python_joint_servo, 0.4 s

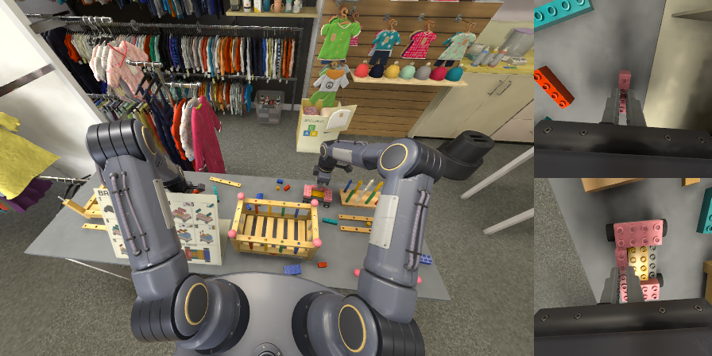R joints 1 58 4 72 -29 55 -64, 587 -185 75, 0 -1 -100, -99 12 0, 9. L joints 9 45 -27 98 2 31 63, 438 395 32, 0 0 -100, -100 -5 0, 9. Torso joints 541. Base. Camera 49 8 769, 62 6 -78, 10 -100 0
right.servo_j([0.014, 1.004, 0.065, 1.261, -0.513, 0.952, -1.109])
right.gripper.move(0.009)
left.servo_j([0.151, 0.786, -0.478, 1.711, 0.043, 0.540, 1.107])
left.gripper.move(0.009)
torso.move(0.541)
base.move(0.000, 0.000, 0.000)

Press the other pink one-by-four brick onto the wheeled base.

right.servo_j([0.017, 1.014, 0.061, 1.267, -0.517, 0.935, -1.105])
right.gripper.move(0.000)
left.gripper.move(0.000)
